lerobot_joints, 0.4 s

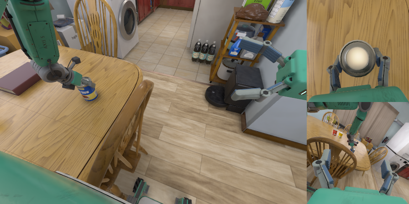R joints 140 37 30 129 72 -42 12, 391 -55 1142, 3 100 -7, 96 -1 28, 116. L joints 125 7 -32 121 136 -37 39, 459 519 849, 52 12 -84, 22 -98 0, 75. Torso joints 304. Base. Head 20 50. Camera 116 27 1303, 60 22 -77, 34 -94 0
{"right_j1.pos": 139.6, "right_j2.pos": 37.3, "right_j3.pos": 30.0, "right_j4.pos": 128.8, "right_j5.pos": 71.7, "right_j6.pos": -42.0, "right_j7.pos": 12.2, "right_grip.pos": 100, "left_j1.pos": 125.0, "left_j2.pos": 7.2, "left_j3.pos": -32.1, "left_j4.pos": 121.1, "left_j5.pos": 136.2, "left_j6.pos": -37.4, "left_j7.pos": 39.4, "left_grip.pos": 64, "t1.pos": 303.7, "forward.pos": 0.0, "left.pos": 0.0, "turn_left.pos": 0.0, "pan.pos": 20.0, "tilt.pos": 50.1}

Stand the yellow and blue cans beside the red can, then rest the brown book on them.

{"right_j1.pos": 139.7, "right_j2.pos": 37.4, "right_j3.pos": 29.9, "right_j4.pos": 128.9, "right_j5.pos": 71.6, "right_j6.pos": -41.9, "right_j7.pos": 12.1, "right_grip.pos": 100, "left_j1.pos": 126.6, "left_j2.pos": 7.1, "left_j3.pos": -32.4, "left_j4.pos": 121.7, "left_j5.pos": 135.1, "left_j6.pos": -36.5, "left_j7.pos": 39.9, "left_grip.pos": 56, "t1.pos": 303.7, "forward.pos": 0.0, "left.pos": 0.0, "turn_left.pos": 0.0, "pan.pos": 20.2, "tilt.pos": 50.0}
